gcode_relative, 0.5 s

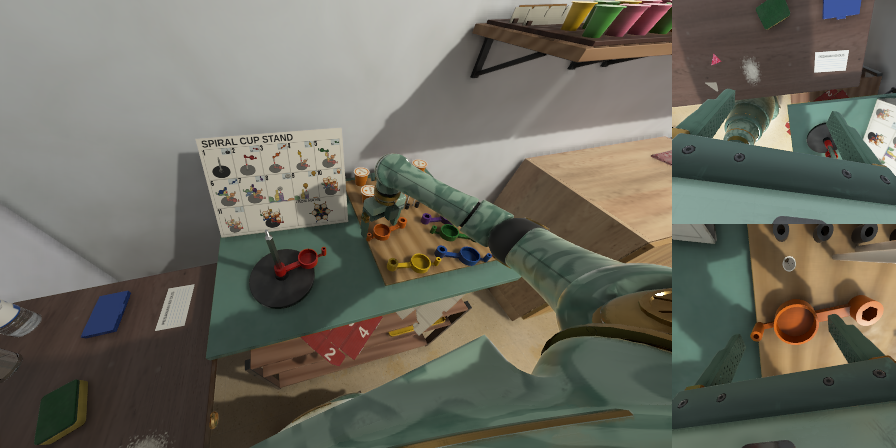R 502 -317 51, 0 1 -100, 12 -99 -1, 99. L 361 387 347, 0 0 -100, 89 -45 0, 110. Base. Camera 124 -28 577, 62 -24 -75, -36 -93 0

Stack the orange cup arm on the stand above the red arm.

T1 G91 G1 X-0.8 Y0.0 Z-15.5
